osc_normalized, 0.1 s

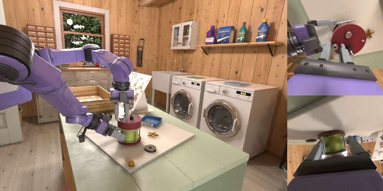R 492 203 51, 66 49 -56, -60 80 0, 80. L 509 191 136, 0 0 -100, 93 37 0, 31. Base. Camera 651 -466 394, -7 97 -23, 100 8 4

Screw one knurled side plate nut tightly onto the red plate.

[0.000, 0.000, 0.000, 0.000, 0.000, 0.000, -0.49, 0.000, 0.000, 0.000, 0.001, 0.002, 0.008, 1.00, 0.000, 0.000, 0.000]
